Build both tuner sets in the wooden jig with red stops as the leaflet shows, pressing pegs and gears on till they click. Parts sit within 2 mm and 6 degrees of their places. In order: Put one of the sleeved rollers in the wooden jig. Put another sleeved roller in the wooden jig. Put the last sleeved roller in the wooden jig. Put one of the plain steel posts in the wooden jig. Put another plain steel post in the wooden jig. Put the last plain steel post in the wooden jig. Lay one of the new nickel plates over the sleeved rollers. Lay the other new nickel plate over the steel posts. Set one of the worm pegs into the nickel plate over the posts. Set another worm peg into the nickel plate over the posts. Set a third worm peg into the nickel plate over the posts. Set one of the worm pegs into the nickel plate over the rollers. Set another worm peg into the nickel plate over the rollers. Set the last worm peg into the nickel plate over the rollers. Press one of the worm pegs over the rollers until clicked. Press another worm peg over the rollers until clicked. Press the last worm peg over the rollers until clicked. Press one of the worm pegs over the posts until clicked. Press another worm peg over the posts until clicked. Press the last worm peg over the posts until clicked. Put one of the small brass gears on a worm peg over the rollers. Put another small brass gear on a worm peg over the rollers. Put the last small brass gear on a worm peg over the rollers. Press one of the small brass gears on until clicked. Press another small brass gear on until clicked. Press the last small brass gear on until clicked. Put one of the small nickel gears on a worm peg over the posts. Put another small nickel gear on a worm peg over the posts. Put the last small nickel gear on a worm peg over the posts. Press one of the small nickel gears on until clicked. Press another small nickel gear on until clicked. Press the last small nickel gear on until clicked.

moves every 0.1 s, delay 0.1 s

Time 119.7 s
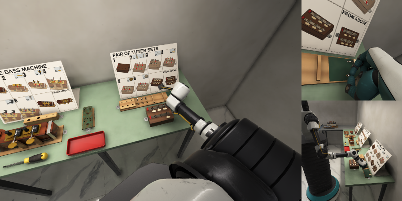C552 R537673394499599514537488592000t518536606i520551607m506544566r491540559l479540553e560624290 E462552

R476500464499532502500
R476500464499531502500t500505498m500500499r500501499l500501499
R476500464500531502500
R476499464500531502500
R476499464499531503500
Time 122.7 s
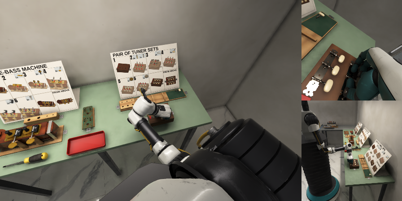C552 R517677362503599512597494525008t518529606i518561608m506543572r490540564l479539557e526633278 E462552

R504487510500490499500m500500502r500500502l500500502
R512490522500482498500t500504499
R517496533500475498500t500505499
R520498539500471497500
R521498540500469497500t500502500
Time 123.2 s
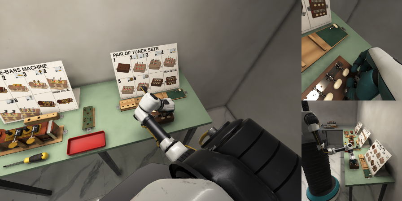C552 R523674374503599512584491554005t518532606i518561608m506543574r490540566l478539559e537632282 E462552

R521498540501469497500
R521498541501468498500
R521498541501468498500
R521497541500468498500
R521498541500468498500
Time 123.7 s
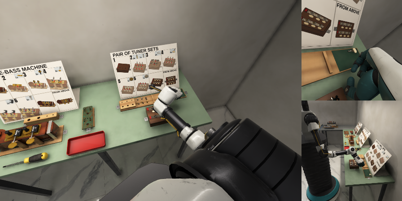C552 R534674393500599512544489589004t518533606i518561608m506543574r490540566l478539559e555625291 E462552

R521498541500468498500
R520498541501469498500
R519501538501471498500
R517507532501473498500
R513513525501477498500
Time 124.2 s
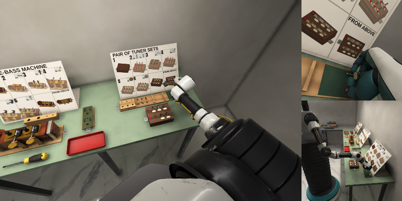C552 R544676413498599511491489599004t518533606i518561608m506543574r490540566l478539559e562615304 E462552

R507520515501481499500
R503523506501487499500
R500521500
R499514499
R499506498500499500500
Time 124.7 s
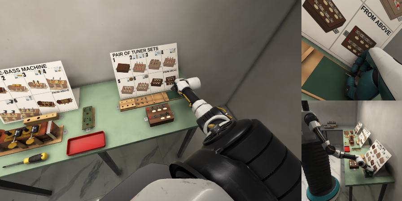C552 R546686416497599512476488596004t518533606i518561608m506543574r490540566l478539559e554613312 E462552

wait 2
Rt500499501
Rt500499502
hold
Rt499500501i500498500
Rt499504501i500495500
hold
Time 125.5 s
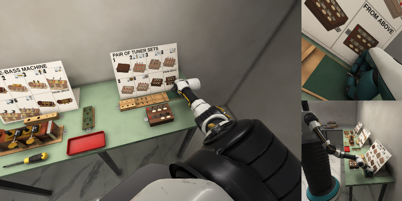C552 R546686417497599512475488596002t518534606i518560608m506543574r490540566l478539559e554612313 E462552

Ri501495500
Rt500502500i500495500
Ri500495500
Rt500502500i500501500
Rt500499499i500499499
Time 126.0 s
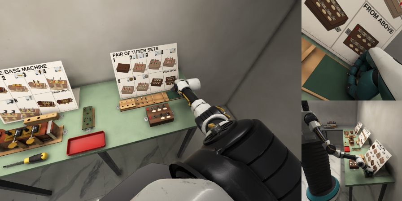C552 R546686417497599512475488596000t517538606i519553608m506543574r490540566l478539559e554612313 E462552

Rt501501499i501497498m500500497r500500498l501500498
R499494499i501496498r500500497
R499487498500501500500t501502499m500500497l501500497
R498479496500506500500t500503499i500496499m500500497r500500497
R495473491500512501500m500500497r500500497l500500498
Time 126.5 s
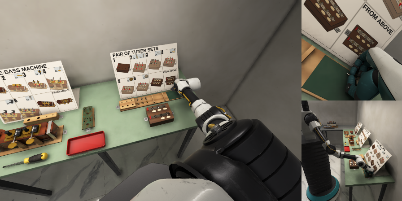C552 R546683416497599511476488596000t518537606i519552607m506543571r490540563l479539557e557613310 E462552

R491472486500518502500m500500497r500500497l500500498
R486478478500522502500t500504498m500500497r500500497l500500498
R480485471500525502500
R476493464500528502500m500500497r500501498l500501498
R473496460501531503500
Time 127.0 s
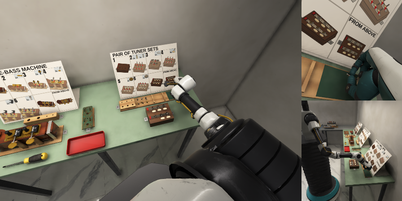C552 R540674407498599512510488599000t518537606i519552608m507544567r490540559l479539554e561619299 E462552

R472498458500533503500
R472499457500533503500m500501499r499501499l500501499
R472499457500533502500
R471500457499532502500
R471499457499532502500
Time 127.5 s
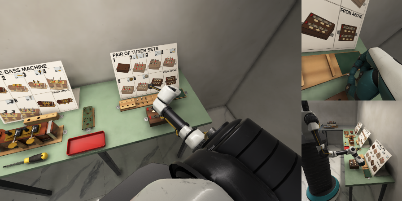C552 R527673387501599514560488579000t518537606i519552608m507544564r490542557l478541552e544629286 E462552

R471500458499532503500
R471500458499532503500
R471500458499532503500
R474500461499526502500
R477500467499519501500
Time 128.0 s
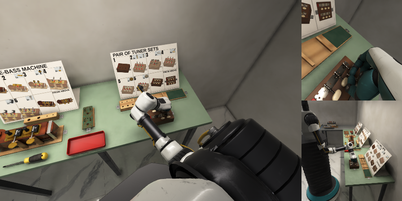C552 R514673367503599513593492537000t518537606i519552608m507544564r490542557l478541552e524632279 E462552

R484503477499510501500
R490506487499504500500
R496506494
R498502497499500500500
R499499499
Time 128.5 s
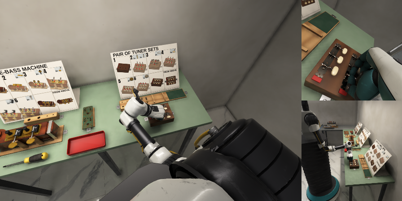C552 R509675359504599512597493525000t518537606i519552608m507544564r490542557l478541552e519632276 E462552

hold
hold
R500500500
R500502500
R500503500
R499503499
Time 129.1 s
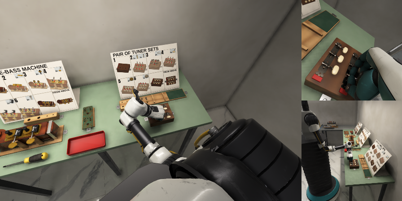C552 R509676360504599512597493525000t518537606i519552608m507544564r490542557l478541552e519632276 E462552

R499502499
hold
hold
Rt500502499i501497498
Rt500501499i500499499
